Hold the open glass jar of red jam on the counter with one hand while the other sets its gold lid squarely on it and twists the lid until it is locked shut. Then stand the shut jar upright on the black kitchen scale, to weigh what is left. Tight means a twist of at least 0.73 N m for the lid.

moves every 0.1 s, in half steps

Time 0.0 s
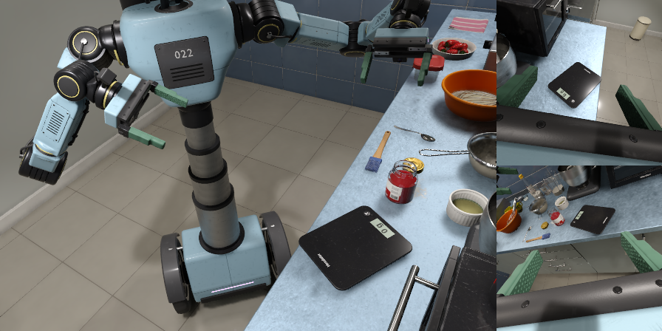C540 R449616418587544480467523408110e354648437 L566613441463545419412512546110e572632544

L500500500500500500490
L503502501500498500500
L505504501501494502500
L512510504504488502500
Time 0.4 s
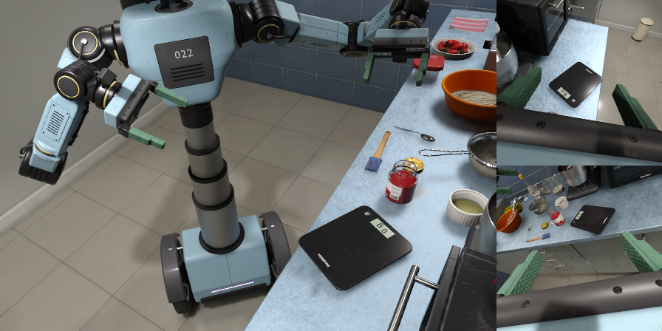C540 R449616418587544480467523408110e354648437 L567613441465545418411511544100e571632544

L519516505507480503500
L525520506507474503500
L527522507507472503500
L531524509509470504500
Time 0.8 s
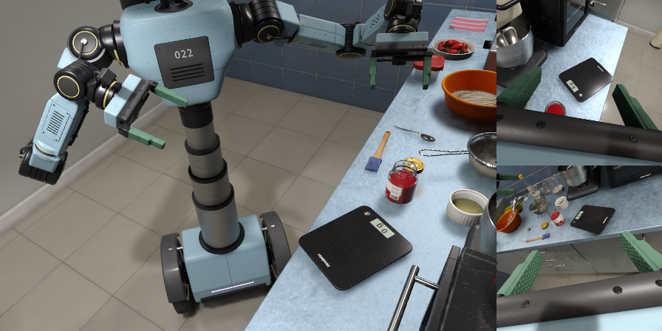C540 R449616418587544480467523408110e354648437 L572618442480549415404507526100e569634547

L531524509509470504500
L528524509508472505500
L527522510507474503500e490520499
L525520511507478503500e481562460
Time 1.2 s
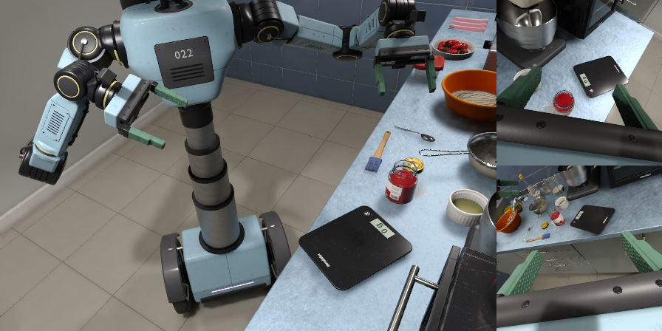C540 R449616418587544480467523408110e354648437 L579623445497554416400503506100e567637549

L521518508507480503500e468598412
L515516502507482503500e464594393
L512514500505486501500e470560415
L511510503504488502500e480534447
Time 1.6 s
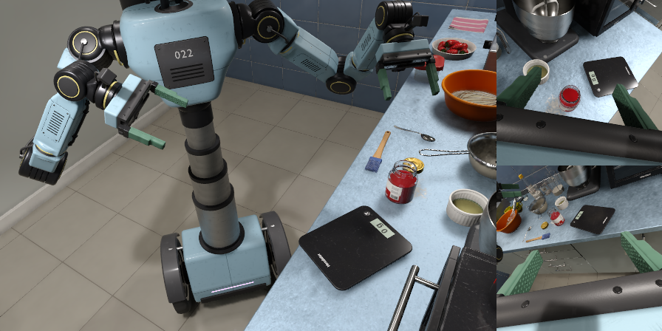C540 R449616418587544480467523408110e354648437 L582626445506556418400501493100e560655531

L510508505504490502500e487520466
Le491510482
L502502499500498500500
L500500500
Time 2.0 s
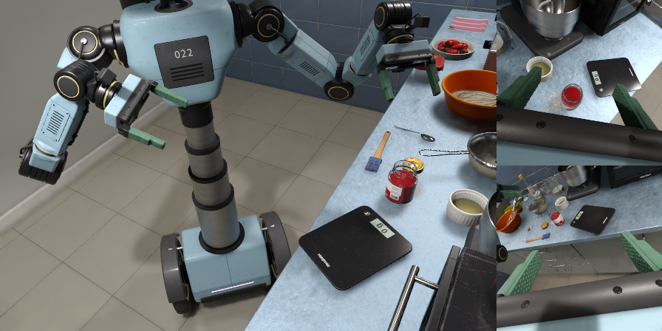C540 R449616418587544480467523408110e354648437 L583627446508557418401500490100e558657526

hold
L500500500
R500506500e502506499 L500506500e503506501
R500516500e502516499 L500516500e503516501
R500526500e502528499 L500528500e502528499
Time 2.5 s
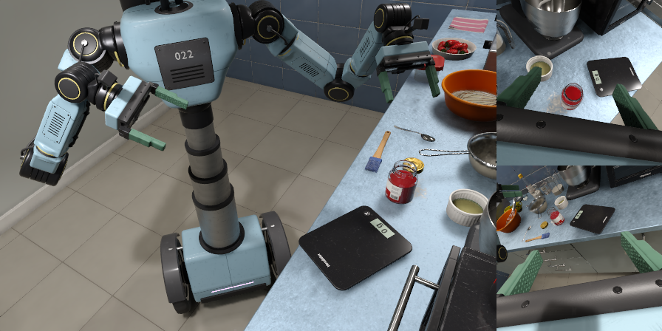C540 R449617418587544480467523408110e354650437 L583628446508557418401500490100e558659526

R500538500e500538500 L500538500e500538500
R500548500e498546504 L500548500e497546502
R500552500e497548507 L500552500e495548503
R500550500e497546507 L500550500e494546501
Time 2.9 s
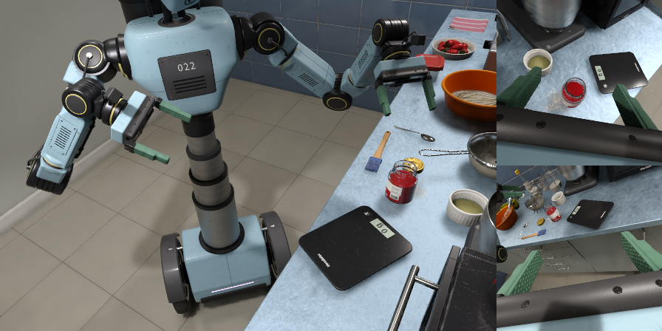C540 R449627418587544480467523408110e354659438 L583638446508557418401500490100e557669527

R500542500e498540501 L500540500e500540500
R500538500e501540497 L500538500e502538499
R500540500e502540499 L500540500e502540499
R500542500e500542500 L500542500e500542500
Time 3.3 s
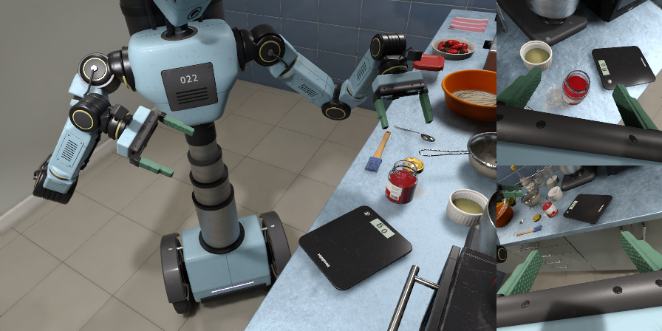C540 R449636418587544480467523408110e354668438 L583647446508557418401500490100e557678527

R500542500e500542500 L500542500e500542500
R500542500e500542500 L500542500e502540499
R500540500e500542500 L500540500e502540499
R500540500e501540497 L500538500e502538499
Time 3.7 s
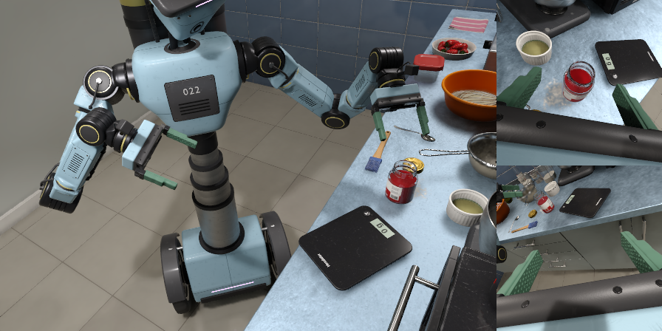C540 R449645418587544480467523408110e353678438 L583656446508557418401500490100e557687527

R500542500e500540500 L500542500e500540500
R500542500e500540500 L500542500e500542500
R500540500e500540500 L500540500e502540499
R500538500e501538497 L500538500e503538498
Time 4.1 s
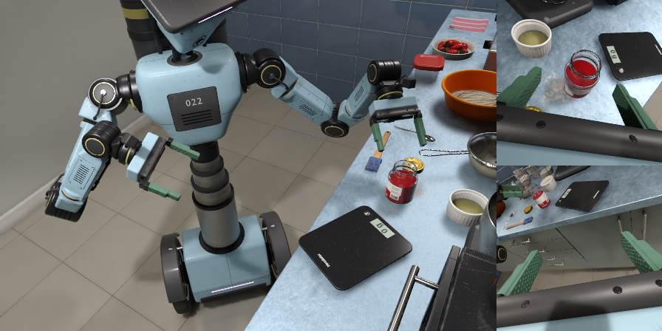C540 R449655418587544480467523408110e353687438 L583666446508557418401500490100e557696527

R500532500e503536493 L500532500e507536496
R500520500e505526492 L500520500e508524498
R500508500 Le504510500
L500502500
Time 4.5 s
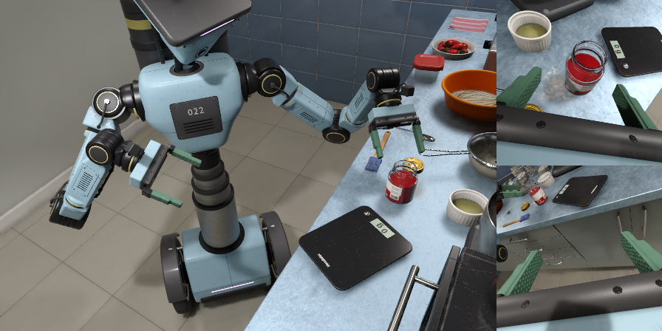C540 R449659418587544480467523408110e354692436 L583670446508557418401500490100e559701526

hold
hold
hold
L498508489
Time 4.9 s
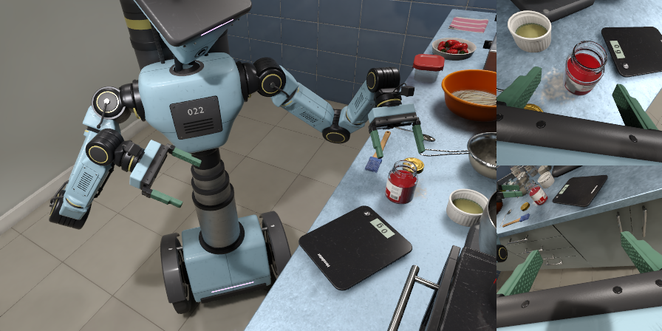C540 R449659418587544480467523408110e354692437 L583670446508557418401500490100e558701526

L498518478
L496528463
L495536452
L496534451
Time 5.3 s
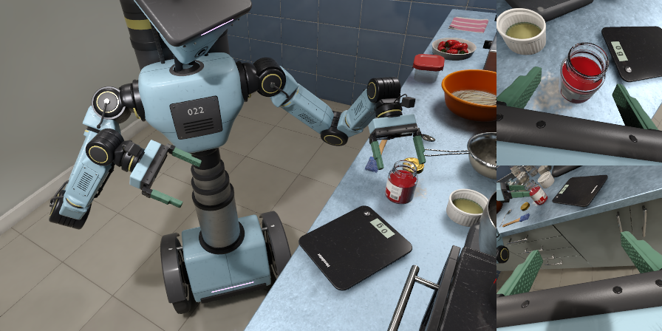C540 R449659418587544480467523408110e354692437 L582676438508557418401500490100e557703524

L499528459502500499500e487512475
L501520474e485514472
L501512486e486514476
hold
